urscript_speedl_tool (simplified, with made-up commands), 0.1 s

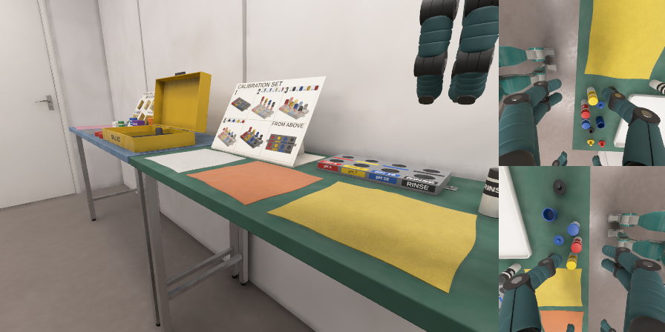R 305 -14 82, 0 100 -1, -71 0 -70, 59, tips 0 -39 145, 12 38 146, -12 38 146. L 173 -16 209, 0 100 1, 71 0 70, 60, tips 0 39 146, 12 -38 147, -12 -38 147. Base. Head 45 15. Camera 1007, 0 26 97, 100 0 0

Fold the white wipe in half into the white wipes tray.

right: speedl(in_tool([0.000, 0.000, 0.000, 0.00, 0.00, 0.00]), a=5)
right: rq_move(134)
right: set_thumb([0.000, 0.000, 0.000])
right: set_index([0.000, 0.000, 0.000])
right: set_middle([0.000, 0.000, 0.000])
left: speedl(in_tool([0.000, 0.000, 0.000, 0.00, 0.00, 0.00]), a=5)
left: rq_move(132)
left: set_thumb([0.000, 0.000, 0.000])
left: set_index([0.000, 0.000, 0.000])
left: set_middle([0.000, 0.000, 0.000])
set_base([0.013, 0.059, 0.00])
set_head([0.00, 0.00])
